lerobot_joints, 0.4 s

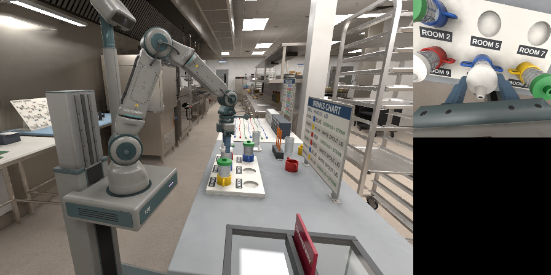R joints -38 15 2 115 0 50 19, 390 273 127, -1 0 -100, 36 -93 0, 57. Torso joints 500. Base. Camera 537 -639 422, -25 93 -26, 97 25 0
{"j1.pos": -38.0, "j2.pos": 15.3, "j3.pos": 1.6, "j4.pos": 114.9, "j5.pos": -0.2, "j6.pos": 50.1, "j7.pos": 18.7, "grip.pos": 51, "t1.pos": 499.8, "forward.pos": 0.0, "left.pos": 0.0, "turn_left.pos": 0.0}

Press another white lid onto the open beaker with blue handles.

{"j1.pos": -37.9, "j2.pos": 15.9, "j3.pos": 1.6, "j4.pos": 115.2, "j5.pos": -0.3, "j6.pos": 49.1, "j7.pos": 18.6, "grip.pos": 40, "t1.pos": 499.8, "forward.pos": 0.0, "left.pos": 0.0, "turn_left.pos": 0.0}
